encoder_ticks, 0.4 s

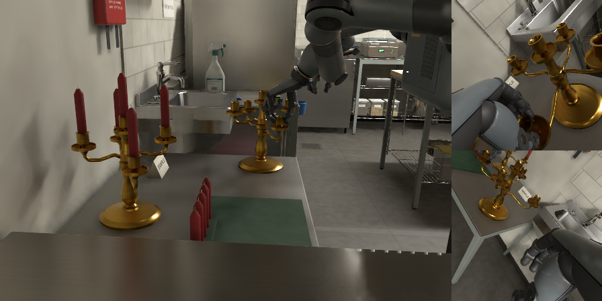R joints 97 142 -119 96 135 -59 -71, 265 -649 1026, 0 -1 -100, 91 42 -1, 38, tips 17 19 123, 26 74 125, 6 74 124, -13 40 66. L joints 99 17 -100 107 49 -65 107, 442 -208 1001, 0 -2 -100, -94 35 -1, 20, tips 17 -29 123, 25 -65 124, 6 -65 124, -13 -42 57. Torso joints 725. Base. Camera 511 1034 1280, 8 -95 -30, -100 -8 1
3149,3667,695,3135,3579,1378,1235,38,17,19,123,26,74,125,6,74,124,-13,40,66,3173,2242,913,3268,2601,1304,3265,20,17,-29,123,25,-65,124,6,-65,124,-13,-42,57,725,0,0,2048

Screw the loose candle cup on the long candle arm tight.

3152,3664,689,3130,3581,1380,1231,38,16,19,123,26,74,125,6,74,124,-13,41,66,3218,2329,842,3260,2685,1717,2788,5,19,-50,116,24,-57,122,6,-55,120,-13,-41,57,726,0,0,2048
